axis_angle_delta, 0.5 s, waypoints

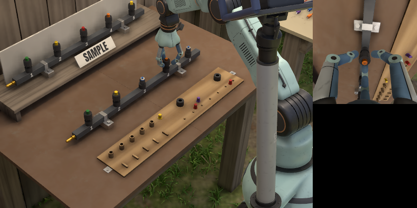R 566 -140 898, 1 1 -100, -91 42 0, 36, tips 0 -26 146, 22 13 146, -22 13 146. Base. Camera -495 1148 2109, 49 -57 -65, -75 -66 2

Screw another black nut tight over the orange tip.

position: 0.0 0.0 0.0; rotation: 0.00 0.13 -0.99 3.9; gripper: 2.3; thumb: 0.0 0.7 0.0; index: -0.5 -0.3 0.0; middle: 0.5 -0.3 0.0
base: 0.0 0.0 0.0
